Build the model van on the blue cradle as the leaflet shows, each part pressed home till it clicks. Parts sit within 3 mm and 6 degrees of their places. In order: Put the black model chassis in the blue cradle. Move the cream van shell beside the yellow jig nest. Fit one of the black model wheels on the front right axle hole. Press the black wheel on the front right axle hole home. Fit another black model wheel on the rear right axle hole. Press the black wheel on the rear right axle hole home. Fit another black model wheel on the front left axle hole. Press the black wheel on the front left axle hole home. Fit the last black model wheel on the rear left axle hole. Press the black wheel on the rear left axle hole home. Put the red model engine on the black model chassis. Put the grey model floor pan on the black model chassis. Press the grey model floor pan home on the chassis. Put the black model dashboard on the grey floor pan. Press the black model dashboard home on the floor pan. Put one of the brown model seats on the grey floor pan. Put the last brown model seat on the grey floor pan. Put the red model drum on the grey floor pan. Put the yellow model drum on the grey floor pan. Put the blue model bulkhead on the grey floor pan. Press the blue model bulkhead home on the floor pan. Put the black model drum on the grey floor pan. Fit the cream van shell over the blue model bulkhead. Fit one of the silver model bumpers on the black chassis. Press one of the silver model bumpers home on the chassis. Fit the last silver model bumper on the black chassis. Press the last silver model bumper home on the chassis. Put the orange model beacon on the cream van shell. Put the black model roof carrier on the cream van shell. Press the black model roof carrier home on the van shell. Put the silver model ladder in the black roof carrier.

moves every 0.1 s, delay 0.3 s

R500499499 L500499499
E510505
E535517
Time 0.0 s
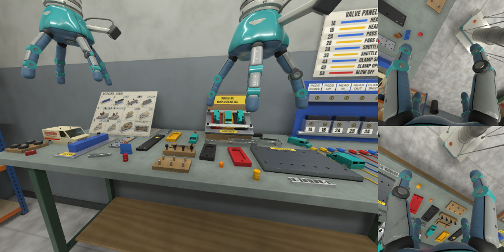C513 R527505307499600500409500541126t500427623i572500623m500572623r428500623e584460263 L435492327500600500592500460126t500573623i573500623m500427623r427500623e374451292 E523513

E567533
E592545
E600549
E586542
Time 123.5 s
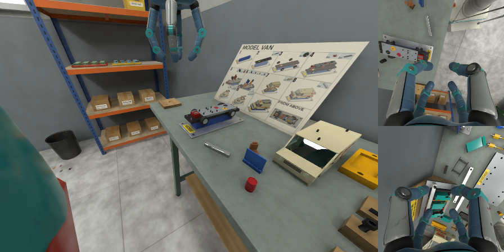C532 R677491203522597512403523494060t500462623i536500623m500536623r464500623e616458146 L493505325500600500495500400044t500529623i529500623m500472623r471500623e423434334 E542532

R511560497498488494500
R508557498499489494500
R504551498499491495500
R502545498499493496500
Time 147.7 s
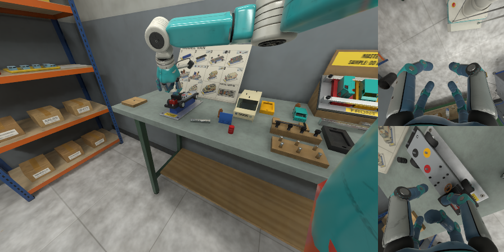C532 R482544381506591542453539421010t500460623i509500618m500483579r437500623e549488342 L400504235500600500598500481044t500529623i529500623m500472623r471500623e382434167 E459532

R499488499i518500507
R501487500
R502489499i506500503
Ri495500500
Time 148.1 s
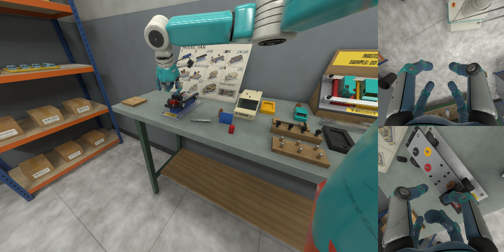C532 R482542380506591541454539420010t500460623i521500623m500483579r437500623e549487341 L400504235500600500598500481044t500529623i529500623m500472623r471500623e382433167 E459532

Ri490500499
hold
Ri494500498
R503495499t500507500i508500499m500519530r506500500
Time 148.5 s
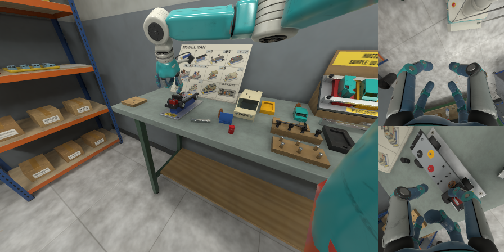C532 R483539380506591541454539420010t500460623i523500625m500483579r437500623e550486341 L400504235500600500598500481044t500529623i529500623m500472623r471500623e382433167 E459532

R510487500499502501500t500512500m500545544r512500500
R522482500498504502500t500511500r511500500
R537485501498507503500t500505500m500531518r511500500
R549491501496510504500t500502500r512500500
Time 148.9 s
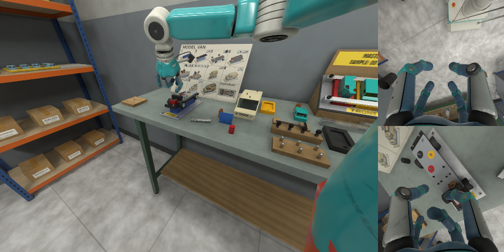C532 R484537380506591540453538420017t500466623i524500623m500497605r442500623e551485342 L400504235500600500598500481044t500529623i529500623m500472623r471500623e382433167 E459532

R558495501495513505500r512500500
R563497501494516506500r512500500
R565498501493519506500r512500500
R566498501492521505500r512500500e550482485
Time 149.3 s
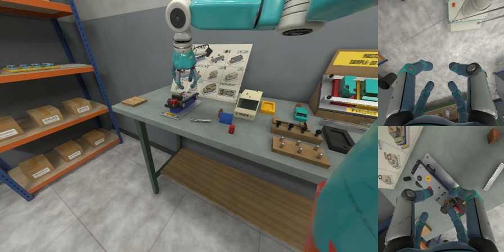C532 R504533381506594535440531427042t500472623i528500623m500527623r456500623e570481341 L400504235500600500598500481044t500529623i529500623m500472623r471500623e382433167 E459532

R565498502491522505500t500503499i496500499m500496499r503500499
R565499502491524505500t500501500i500500499m500500499r501500500
R566499502491525504500t500499500i501500500m500501500r504500500
R566499502492525503500t500499500
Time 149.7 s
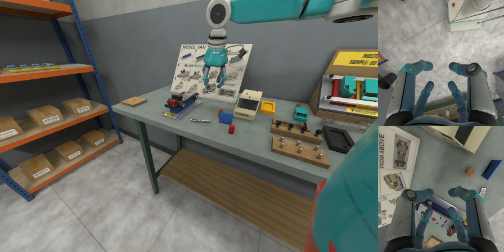C532 R532533381506597522418518446041t500473623i527500623m500527623r469500623e592475335 L400504235500600500598500481044t500529623i529500623m500472623r471500623e382433167 E459532

R565499502492525502500t500499500
R565499501491525501500
R565498501491525500500
R566499502492524499500
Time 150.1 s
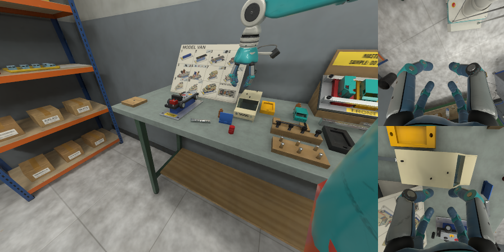C532 R561533381507600507402508480042t500472623i528500623m500528623r472500623e606466326 L400505235500600500598500481044t500529623i529500623m500472623r471500623e382434167 E459532

R566499502492523498500
R564500501493521498500
R562503501494519498500
R558507501495517497500
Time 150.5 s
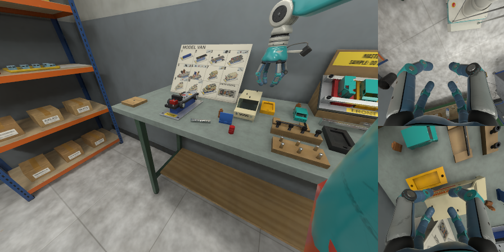C532 R590533381508599492402509515042t500472623i528500623m500528623r472500623e611460321 L400505235500600500598500481044t500529623i529500623m500472623r471500623e382433167 E459532

R550513501495514497500
R541517501496511497500
R529522501497508497500
R518524500498505498500
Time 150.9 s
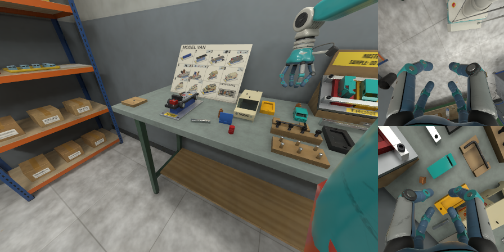C532 R615536382507598481409514539042t500472623i528500623m500528623r472500623e611465322 L400505235500600500598500481044t500529623i529500623m500472623r471500623e382433167 E459532

R509523500499503499500
R504517500
R500508500
hold
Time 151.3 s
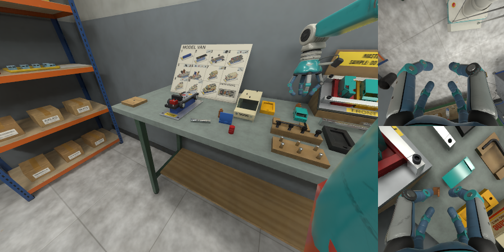C532 R624546381508597477413518547042t500472623i528500623m500528623r472500623e608475325 L400505235500600500598500481044t500529623i529500623m500472623r471500623e382433167 E459532

hold
hold
R503503499t500504500i495500500m500495500r505500500
R505508498
R503512498t500504500i495500500m500495500r505500500
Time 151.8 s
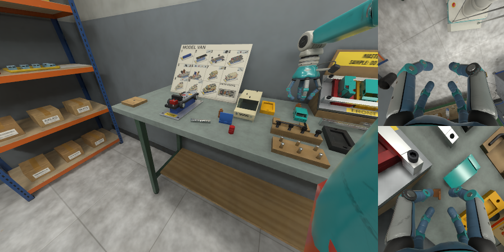C532 R624549382508597477413518547042t500472623i528500623m500528623r472500623e608477325 L400505235500600500598500481044t500529623i529500623m500472623r471500623e382433167 E459532

R501513500t500504500i495500500m500495500r505500500
R500512500t500504500i495500500m500495500r505500500
R500509500t500504500i495500500m500495500r505500500
R501506499t500504500i495500500m500495500r506500500
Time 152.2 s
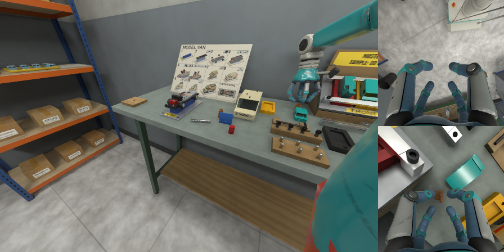C532 R625553381508597477413518547033t500477623i523500623m500523623r477500623e607480326 L400505235500600500598500481044t500529623i529500623m500472623r471500623e382433167 E459532

R500504500t500504500i495500500m500495500r506500500
R500501500t500504500i495500500m500495500r506500500
Rt500504500i494500500m500495500r506500500
Rt500505501i494500500m500494500r506500500
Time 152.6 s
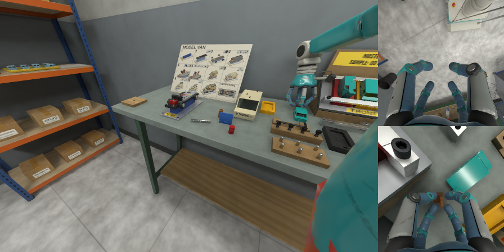C532 R625557381508597477413518547022t500482623i517500623m500517623r483500624e606483326 L400505235500600500598500481044t500529623i529500623m500472623r471500623e382433167 E459532

Rt500505500i494500499m500494499r506500499
Rt500505500i496500499m500499499r501500499
Rt500507496i488500494m500488494r513500493
R500497499t500519487i472500479m500471479r530500478
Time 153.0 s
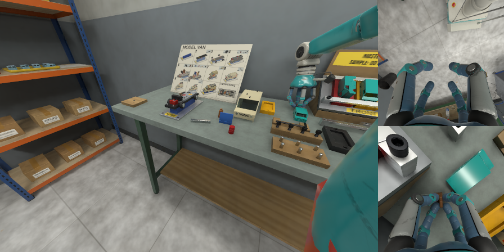C532 R625557381508597477413518547013t500487624i512500624m500513624r489500624e606483326 L400505235500600500598500481044t500529623i529500623m500472623r471500623e382433167 E459532

R497487497t500528476i461500461m500460462r540500460e506484497
R492476495t500529475i460500458m500460458r541500456
R480471488
R468473481t500527477
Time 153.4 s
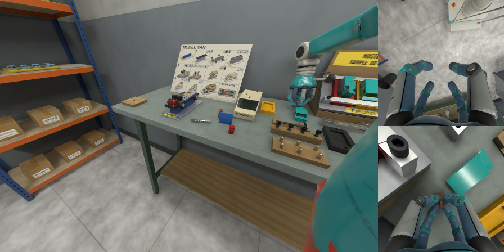C532 R625557381508597477413518547006t500490622i509500623m500510623r491500623e607480325 L400505235500600500598500481044t500529623i529500623m500472623r471500623e382433167 E459532

R458473476
R451473472
R447474469
R446475469
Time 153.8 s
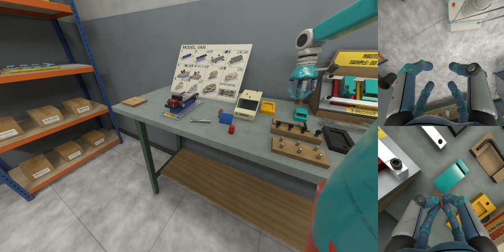C532 R614545375508597478413518547005t500491621i509500622m500510623r491500623e613463320 L400505235500600500598500481044t500529623i529500623m500472623r471500623e382434167 E459532

R446475470
R446474470
R447474470
R447475470
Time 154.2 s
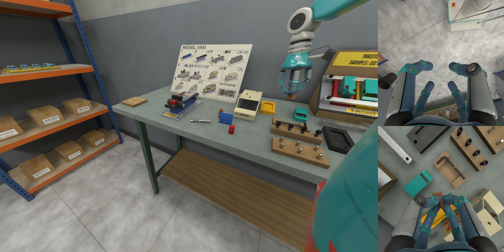C532 R591534363508597478413518547005t500491621i509500622m500510623r491500623e614450314 L400505235500600500598500481044t500529623i529500623m500472623r471500623e382434167 E459532

R449476471499500500500
R451477472
R455480475
R460482477
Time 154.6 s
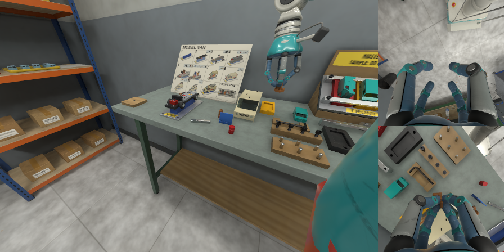C532 R567524350508597478413518547005t500491621i509500622m500510623r491500623e613449315 L400505235500600500598500481044t500529623i529500623m500472623r471500623e382434167 E459532

R467484480
R472486483
R478489487
R483491490e489507510
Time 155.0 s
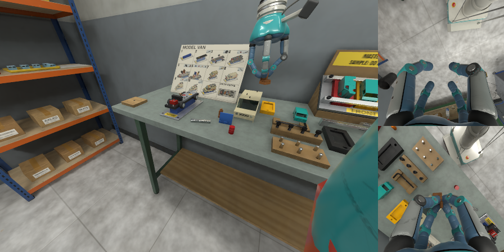C532 R548516339508597478413518547005t500491621i509500622m500510623r491500623e609458322 L400505235500600500598500481044t500529623i529500623m500472623r471500623e382433167 E459532

R490494494t500526478i461501458m500460457r540501456
R497497498
hold
hold
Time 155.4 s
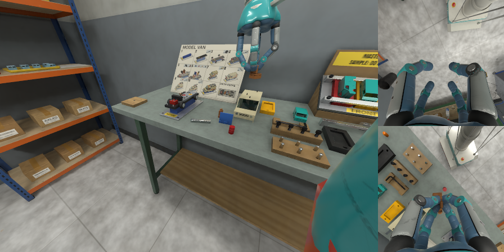C532 R539511335508597478413518547005t500491621i509500622m500510623r491500623e604462327 L400505235500600500598500481044t500529623i529500623m500472623r471500623e382433167 E459532

Ri461501458r540501456
Ri461501458r540501456 B504500499
Ri461501458r540501456 B512500497
Ri461501458r540501456 B521500493
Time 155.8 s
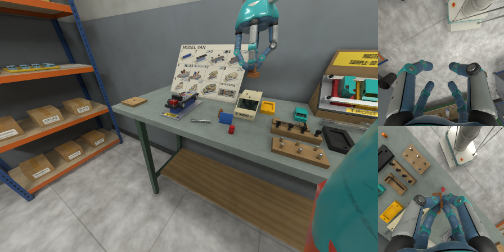C532 R539511334508597477414518547005t500491621i509500622m500510623r491500623e604462327 L400505235500600500598500481044t500529623i529500623m500472623r471500623e382434167 E459532

Ri461502458r540501456 B529500489
Ri461502458r540502456 B536500487
Ri461502458r540502456 B543499485
Rt500526479i461502458r540502456 B550498484
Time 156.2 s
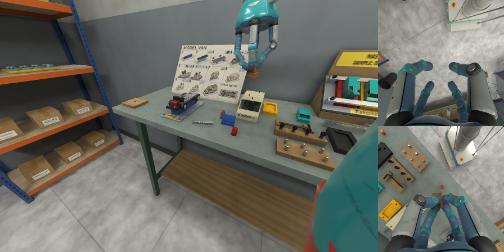C532 R539511334508597477413518547005t500491621i509500622m500510623r491500623e603462328 L400505235500600500598500481044t500529623i529500623m500472623r471500623e380434169 E459532

Ri461502458r540502456 B556498486
Ri461502458r540502456 B562498486
Ri461502458r540502456 B565498484
Ri461502458r540502456 B568497484
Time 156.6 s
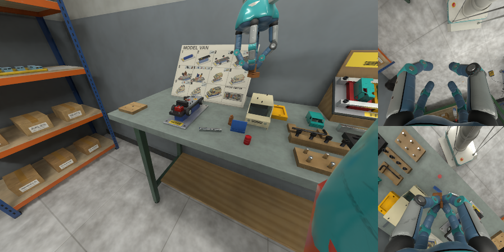C532 R539511334508597478413518547005t500491621i509500622m500510623r491500623e602462329 L400505235500600500598500481044t500529623i529500623m500472623r471500623e379434171 E459532

Ri461502458r540502456 B570497485
Ri461502458r540502456 B571497487
Ri461502457r540502455 B571497487
Ri461502457r540502455 B568496488
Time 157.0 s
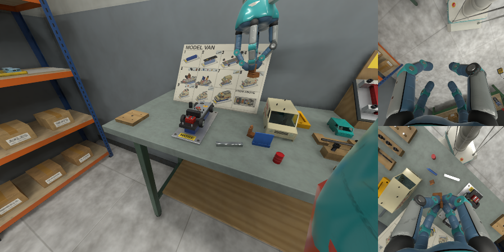C532 R539511334508597477413518547005t500491621i509500622m500510623r491500623e602462329 L400505235500600500598500481044t500529623i529500623m500472623r471500623e379434171 E459532

Rt500525479i461502457r540502455 B565496491
Ri461502458r540502456 B562496497
Ri461502458r540502456 B558496500
Ri461502457r540502455 B552496501
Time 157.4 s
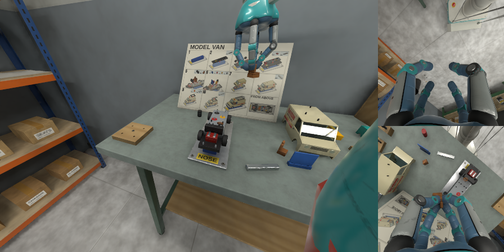C532 R539511334508597477414518547005t500491621i509500622m500510623r491500623e603462328 L400505235500600500598500481044t500529623i529500623m500472623r471500623e380433170 E460532

Ri461502457m499460456r540502455 B546496504
Rt500525480i461502458r541502456 B539496508
Ri461502458m499460457r541502455 B532496511
Ri461502458r541502455 B524496513
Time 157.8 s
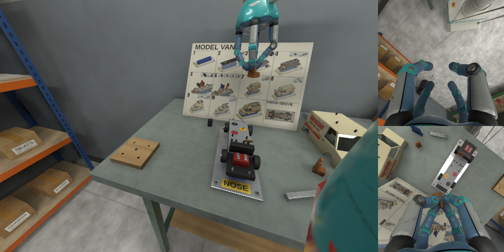C532 R539511334508597477414518547005t500491621i509500622m500510623r491500623e604461327 L400505234500600500598500481044t500529623i529500623m500472623r471500623e381433169 E460532

Ri461502458r541502455 B516496515
Ri461502458r541502455 B508496514
Ri461502458r541502455 B501496505
Ri461502458r541502455 B497497489
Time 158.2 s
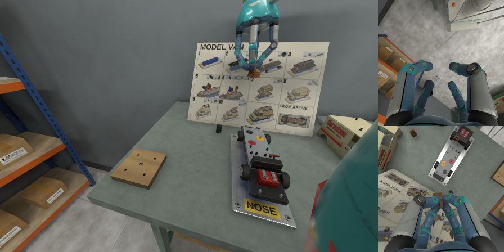C532 R539511334508597477414518547005t500491621i509500622m500510623r491500623e604461327 L401505234500600500598500481044t500529623i529500623m500472623r471500623e382433166 E460532

Ri461502458r541502455 B495497473
R501499500i461502458r541502455 B492497457
R502499500i461502458r541502455 L501499501 B489497446
Ri461502458r541502455 B487496436
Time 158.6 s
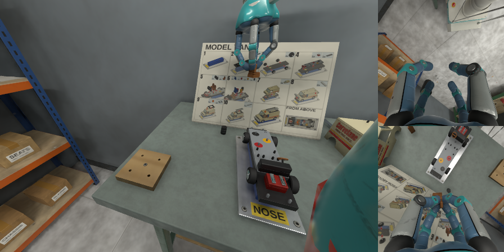C532 R539511334508597477413518547005t500491621i509500622m500510623r491500623e606462325 L400505234500600500598500481044t500529623i529500623m500472623r471500623e382434168 E459532

Rt500524481i461502458r541502455 B485495426
Ri461503458r541502455 L500499501 B483494416
R501499499i461503458r541502455 B481493407
Ri461503458m499460456r541502455 B480492400
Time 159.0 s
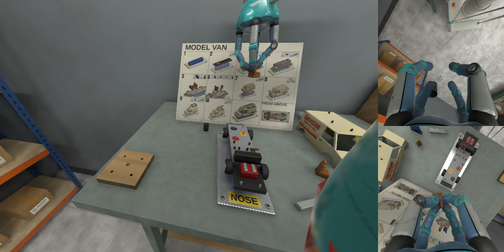C532 R539511334508597477413518547005t500491621i509500622m500510623r491500623e607461324 L401505235500600500598500481044t500529623i529500623m500472623r471500623e382434169 E459532

Ri461503458m499460456r541502455 B479490394
R501499500i461503457m499460456r541502454 L500499500500501500500 B478489390
Ri461503457m499460456r541502454 B478488390
Ri461503457m499460456r541503454 B478486392
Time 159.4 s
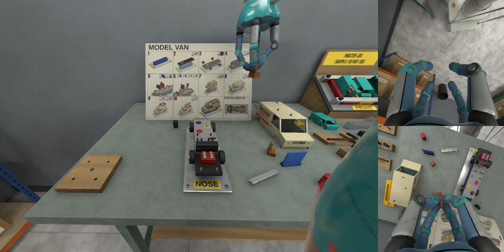C532 R540511334508597477413518547005t500491621i509500622m500510623r491500623e609461322 L400505235500600500598500481044t500529623i529500623m500472623r471500623e381433170 E459532

Ri461503457m499460456r541503454 B478484395
Ri461503457m499460456r541503454 B479482398
R500499500i461503457m499460456r541503454 B481481405
Ri461503458m499460456r541503454 L500499500 B482479411
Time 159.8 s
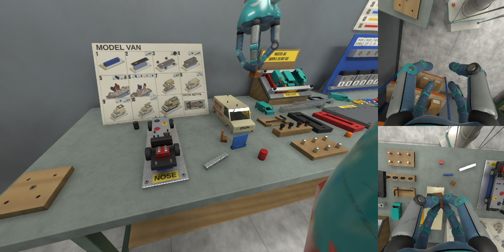C532 R540511334508597477413518547005t500491621i509500622m500510623r491500623e609461322 L400505235500600500598500480044t500529623i529500623m500472623r471500623e381434170 E459532

Rt500524482i461503458m499460456r541503454 B484478418
Ri461503458m499460456r541503454 B486476426
Ri461503458m499460456r541503454 B488474442
R498499500i461503458m499460456r541503454 L499499499500499500500 B490473457
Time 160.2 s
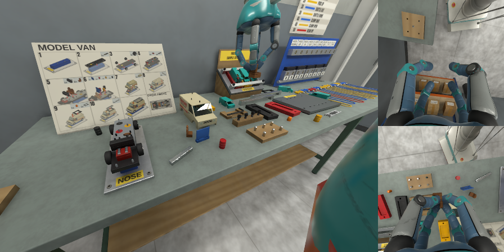C532 R540511334508597477413518547005t500491621i509500622m500510623r491500623e608461323 L401505235500600500598500480044t500529623i529500623m500472623r471500623e381433170 E459532

Ri461503458m499460456r541503454 B493472469
R499499501i461503458m499460456r541503454 L500499499
Ri461503458m499460456r541503454
Ri461503458m499460456r541503454
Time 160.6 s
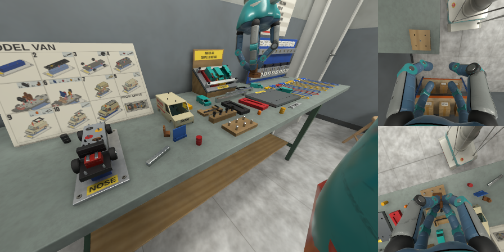C532 R540511334508597477413518547005t500491622i509500622m500510623r491500623e606461325 L401505235500600500598500481044t500529623i529500623m500472623r471500623e381434169 E459532

Ri461503458m499460456r541503454
Rt500523482i461503458m499460456r541503454
R500499500i461503458m499460456r541503454
Ri461503458m499460456r541503454 L500499499
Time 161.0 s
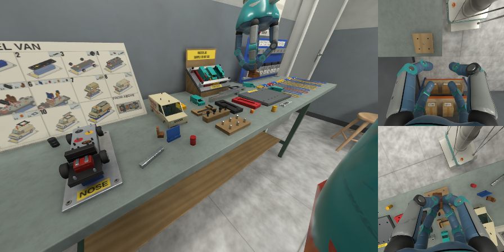C532 R539511335508597477414518547005t500491622i509500622m500510623r491500623e605461326 L400505235500600500598500481044t500529623i529500623m500472623r471500623e382434167 E459532

Ri461503458m499460456r541503454
Ri461503458m499460456r541503454
Ri461503458m499460456r541503454
R493500498500501500500i461503458m499460456r541503454 B500500500
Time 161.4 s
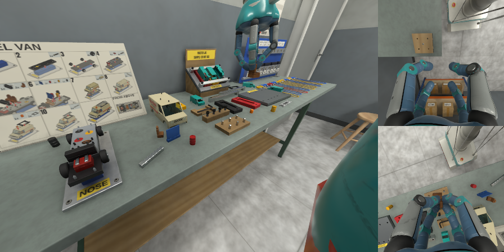C532 R539511335508597477414518547005t500491622i509500622m500510623r491500623e605461326 L401505235500600500598500481044t500529623i529500623m500472623r471500623e382434167 E459532

R481502494501504500500i461503458m499460456r541503454
R468505492501508500500t500523483i461503458r541503454
R462505487501512500500i461503458r541503454 L501499500
R456506484502516500500i461503458r541503454 L502498500
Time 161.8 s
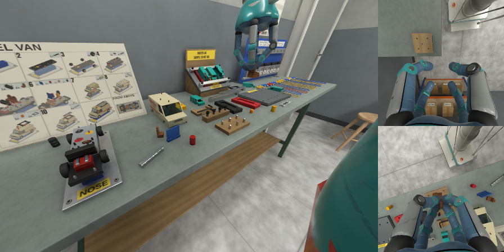C532 R537512334507597477414518548005t500491622i509500622m500510623r491500623e602464329 L400505235500600500598500481044t500529623i529500623m500472623r471500623e382434167 E459532

R446508483502520500500i461503458r541503454
R439510483502524500500i461503458m499460455r541503453 L500499500
R438509483502526500500i461503458m499460455r541503453
R438509482502527501500i461503458m499460455r541503453 L501498497
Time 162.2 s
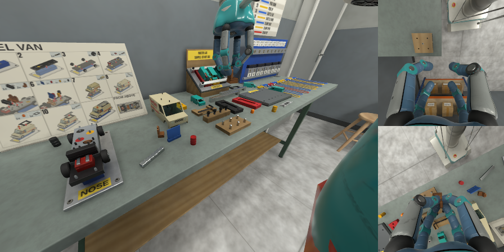C532 R519515329503598479426517565005t500491622i509500622m500510623r491500623e585474338 L401505235500600500598500481044t500529623i529500623m500472623r471500623e382434168 E459532

R438509481501528502500i461503458m499460455r541503453
R437509481500529502500i461503458m499460455r541503453 L500499498
R438509482500528501500i461503458m499460455r541503453
R440510483499526502500i461503458m499460455r541503453
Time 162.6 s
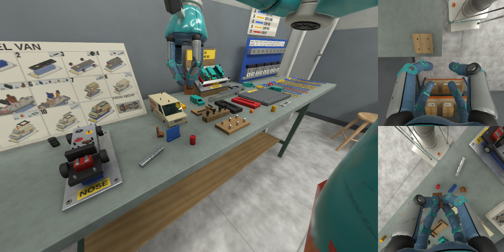C532 R491520322496598481456515588005t500491622i509500622m500510623r491500623e560482342 L401505235500600500598500481044t500529623i529500623m500472623r471500623e382434167 E459532

R442510483499524502500i461504458m499460455r541503453
R447511485499520502500i461504458m499460455r541503453
R452512487499516502500i461504458m499460455r541503453
R462515490499512501500t499522484i461504458m499460455r541503453
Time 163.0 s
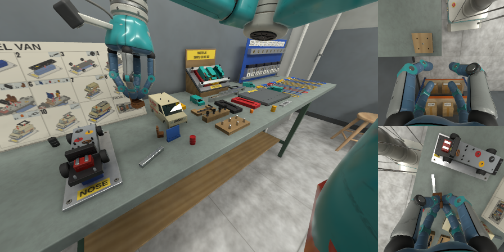C532 R464525314487598483494516599005t500491622i509500622m500510623r491500623e537486339 L400505235500600500598500481044t500529623i529500623m500472623r471500623e382434167 E459532

R474519492499508501500i461504458m499460455r541503453
R485521495500505501500i461504458m499460455r541503453
R495521498500502501500i461504458m499460455r541503453
R499514500i461504458m499460455r541503453
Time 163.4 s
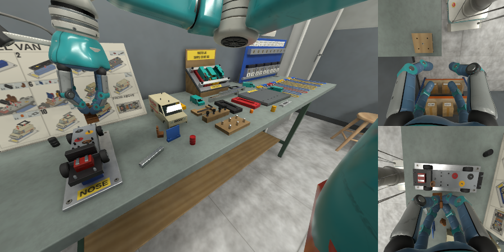C532 R444531309483597485515518597006t500491622i509500622m500510623r491500623e522489333 L400505235500600500598500481044t500529623i529500623m500472623r471500623e382434167 E459532

R501506500i461504458m499460455r541503453
Ri461504458m499460455r541503453
Ri461504458m499460455r541503453
Ri461504458m499460455r541503453
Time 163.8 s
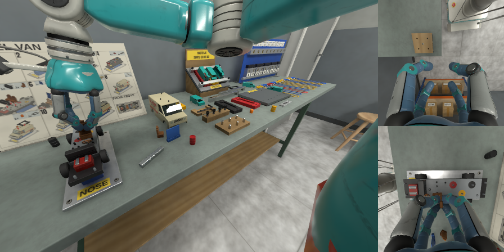C532 R441539308481597485518518597006t500491622i509500622m500510623r491500623e522493331 L400505235500600500598500481044t500529623i529500623m500472623r471500623e382434167 E459532

R501499499501501500500i461504458m499460455r541503453
R501500498503502500500i461504458m499460455r541503453
R502500498504503500500i461504458m499460455r541503453
R502500497504503500500i461504458m499460455r541503453
R502500498503502500500i461504458m499460454r541503452
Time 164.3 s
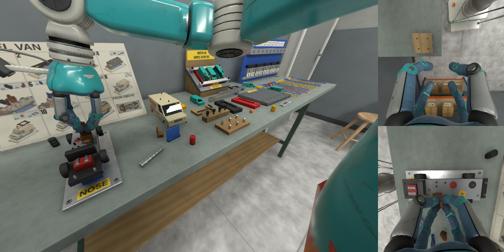C532 R442539308481597487519517597006t500491622i509500622m500510623r491500623e522493331 L400505235500600500598500481044t500529623i529500623m500472623r471500623e382434167 E459532

R501502499i461504459m499460455r541503453
R501504499i461504459m499460455r541503453
R501503499i461504459m499460455r541503453
R500502499t499521485i461504459m499460455r541503453
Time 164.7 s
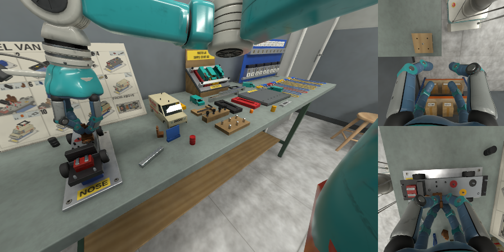C532 R442540308481598492522512597006t500491622i509500622m500510623r491500623e522493331 L400505235500600500598500481044t500529623i529500623m500472623r471500623e382434167 E459532

R500502499t499521485i461504459m499460455r541503453
R501502499t499521485i461504459m499460455r541503453
R501502500t499521485i461504459m499460455r541504453
R500501500t499521485i461504459m499460455r541504453
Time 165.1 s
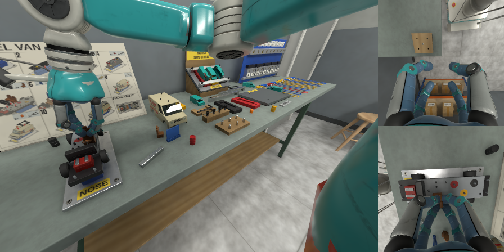C532 R442542307481598492522512597006t500491622i509500622m500510623r491500623e522494331 L400505235500600500598500481044t500529623i529500623m500472623r471500623e382434167 E459532

Rt499521485i461504459m499460455r541504453
R501499500t499521485i461504458m499460454r541504452
Rt499521485i461504458m499460454r541504452
Rt499521485i461504458m499460454r541504452
